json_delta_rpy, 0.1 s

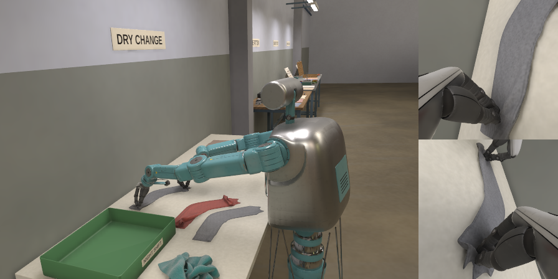R 693 9 816, 19 -17 -97, 68 73 1, 0, tips 15 37 126, 21 50 126, 4 49 126. L 763 290 817, 13 32 -94, -93 38 0, 0, tips 14 -41 126, 21 -50 126, 4 -48 126. Base. Camera -391 1314 1539, 55 -79 -26, -83 -56 -5

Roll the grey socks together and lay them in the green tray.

{"right": {"thumb": {"thumb_x": 1.1, "thumb_y": 2.2, "thumb_z": -1.1}, "index": {"index_x": 0.2, "index_y": -0.9, "index_z": -0.9}, "middle": {"middle_x": 0.2, "middle_y": -1.3, "middle_z": -0.1}}, "left": {"thumb": {"thumb_x": 0.9, "thumb_y": -8.4, "thumb_z": -2.7}, "index": {"index_x": -1.0, "index_y": 4.9, "index_z": -2.0}, "middle": {"middle_x": 0.0, "middle_y": 1.9, "middle_z": -0.9}}}
